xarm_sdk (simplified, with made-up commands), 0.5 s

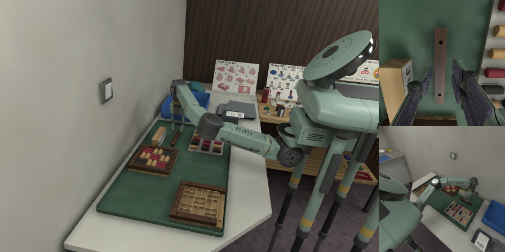R 770 -239 73, -1 0 -100, -100 -2 1, 34. Base. Camera 515 989 741, 13 -88 -46, -98 -18 6
arm.set_servo_cartesian([769.8, -238.7, 73.3, 179.4, 0.1, -89.0])
arm.set_gripper_position(238)
base.move(0.0, 0.0, 0.0)

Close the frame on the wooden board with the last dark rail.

arm.set_servo_cartesian([772.5, -240.4, 63.5, 179.8, 0.2, -90.6])
arm.set_gripper_position(217)
base.move(0.0, 0.1, 0.0)
